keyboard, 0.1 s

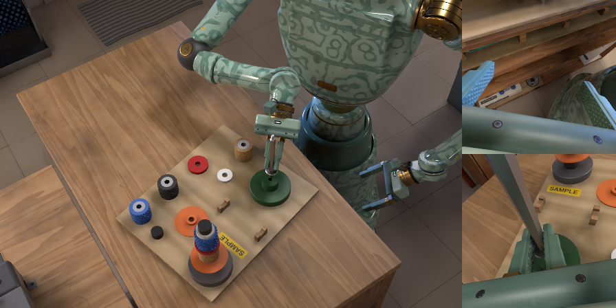R 54 1207 858, -18 54 -82, -98 -1 21, 13. L 337 1459 936, -78 63 2, 6 4 100, 110. Base. Camera 2196, -3 80 60, 100 4 0

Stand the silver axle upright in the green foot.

R> f4 x13
